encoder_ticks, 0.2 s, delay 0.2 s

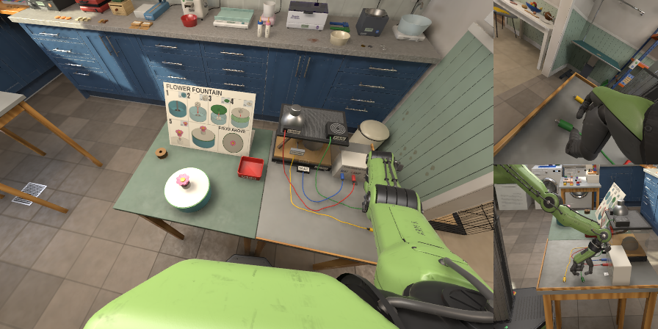R joints 42 26 23 -102 159, 413 -468 18, -2 -11 -99, -100 1 2, 12, tips 17 28 106, 17 66 108, 7 43 74, -10 40 66. Torso joints 821. Base. Camera 119 7 743, 54 5 -84, 10 -100 0
2522,2338,2313,883,3858,12,17,28,106,17,66,108,7,43,74,-10,40,66,821,0,0,2048

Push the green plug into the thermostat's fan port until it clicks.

2496,2336,2316,952,3854,5,17,32,106,17,62,108,7,43,73,-10,40,66,821,0,0,2048
